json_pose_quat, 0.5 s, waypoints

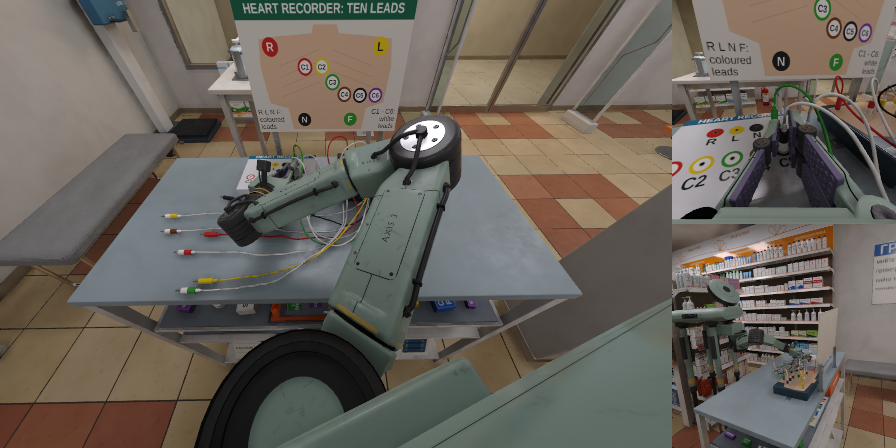R 767 -96 960, 80 -58 -14, -58 -81 2, 10. Base. Camera 227 -27 1343, 60 -23 -76, -36 -93 0
{"arm": {"position": [0.767, -0.096, 0.960], "rotation": [0.210, 0.720, -0.224, 0.622], "gripper": 0.010}, "base": [0.000, 0.000, 0.000]}

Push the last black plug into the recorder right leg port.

{"arm": {"position": [0.765, -0.095, 0.960], "rotation": [0.204, 0.726, -0.224, 0.617], "gripper": 0.025}}
